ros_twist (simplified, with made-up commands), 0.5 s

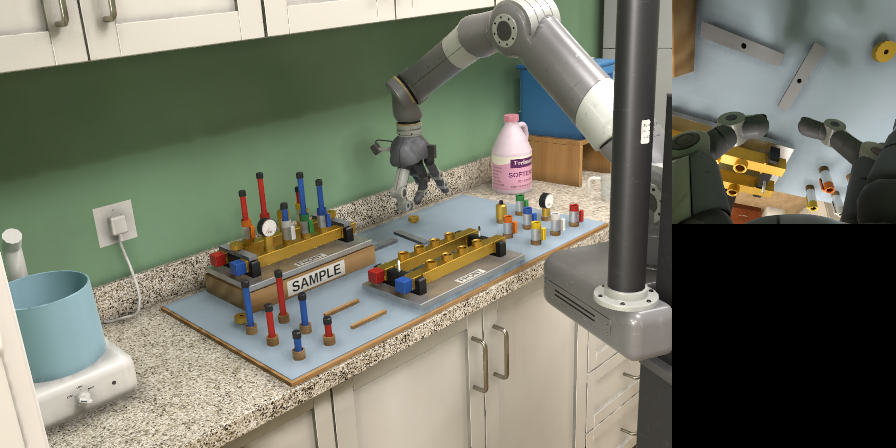R 669 210 990, 0 0 -100, 67 -74 0, 30, tips 0 -28 158, 30 125 157, 0 25 160, -30 122 159. Camera -887 789 1502, 92 -23 -31, -27 -96 -9

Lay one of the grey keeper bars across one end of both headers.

twist: {linear: {x: 0.032, y: -0.010, z: -0.120}, angular: {x: 0.00, y: 0.01, z: -0.83}}
gripper: {position: 0.030}
thumb: {thumb_x: 0.000, thumb_y: 0.000, thumb_z: 0.000}
index: {index_x: 0.000, index_y: 0.000, index_z: 0.000}
middle: {middle_x: 0.000, middle_y: 0.000, middle_z: 0.000}
ring: {ring_x: 0.000, ring_y: 0.000, ring_z: 0.000}
